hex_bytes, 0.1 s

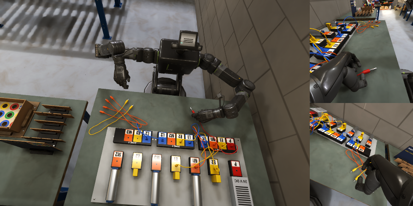R -104 757 530, 26 97 -2, -7 0 -100, 12, tips 18 27 106, 17 66 108, 7 43 74, -10 40 66, -21 39 59. L 352 894 415, -23 86 46, 90 0 44, 12, tips 17 -28 106, 17 -66 108, 6 -43 74, -10 -40 66, -21 -39 59. Base. Camera 1742, 7 88 47, 100 -8 0

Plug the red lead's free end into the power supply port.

800800800800800800DD980080080080080080080080080080080080080080080080580484D800800800E02800800800800800800800800800800800800800800800800800800
